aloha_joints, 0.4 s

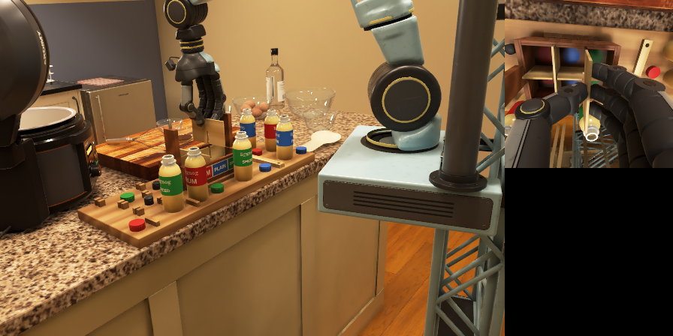R joints -13 14 -18 120 -1 47 102, 575 -49 185, -2 -9 -100, -26 -96 9, 0, tips 0 -12 176, 30 9 178, 0 9 177, -30 8 178. Torso joints 551. Camera -44 982 470, 40 -85 -34, -91 -41 -5
[-0.233, 0.250, -0.317, 2.100, -0.020, 0.817, 1.776, 0.00, 0.000, -0.012, 0.176, 0.030, 0.009, 0.178, 0.000, 0.009, 0.177, -0.030, 0.008, 0.178, 0.551]

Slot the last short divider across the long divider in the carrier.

[-0.230, 0.277, -0.317, 2.110, -0.011, 0.784, 1.782, 0.00, 0.000, 0.019, 0.157, 0.030, -0.009, 0.169, 0.000, -0.005, 0.170, -0.030, -0.011, 0.169, 0.551]
